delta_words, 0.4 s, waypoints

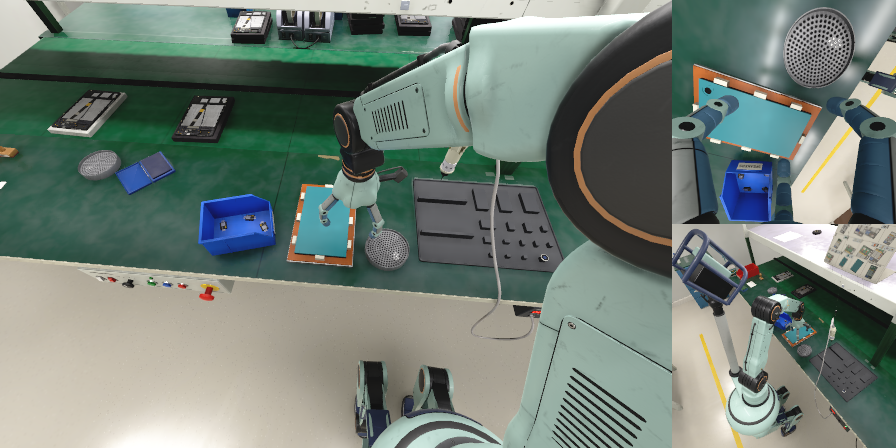R 38 520 347, -1 100 1, -27 1 -96, 108, tips 0 -64 147, 53 31 147, -52 30 147. Base. Head 5 58. Camera 636, 0 85 53, 100 0 0

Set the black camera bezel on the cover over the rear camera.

R right 79 up 50 near 76 cw 12 close 29t500512500i485491498m516491497 B500500500
